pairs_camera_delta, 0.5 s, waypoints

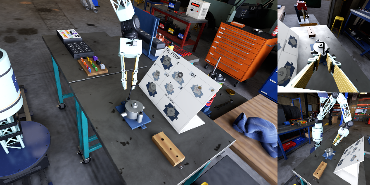R -52 -41 889, -2 99 -12, -98 -4 -21, 28. Base. Camera 631, 16 -78 -61

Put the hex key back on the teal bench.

position x=+0 y=+4 z=-1 rotation rx=+0.4 ry=-0.9 rz=-1.0 | base forward=+0 left=+0 turn_left=+0.0
